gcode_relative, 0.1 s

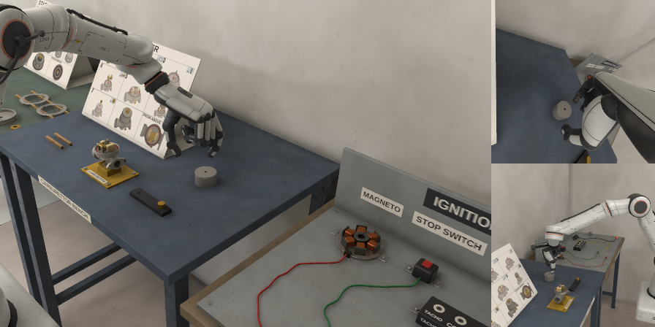R 685 92 87, -7 -12 -99, 63 -77 5, 41, tips 22 23 171, 22 109 171, 9 62 105, -14 57 94, -31 55 85. Camera -61 -750 717, 64 57 -51, 68 -73 4

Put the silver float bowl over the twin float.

G91 G1 X4.0 Y-6.4 Z-5.8 A1.6 B-0.6 C-2.5 S41.1
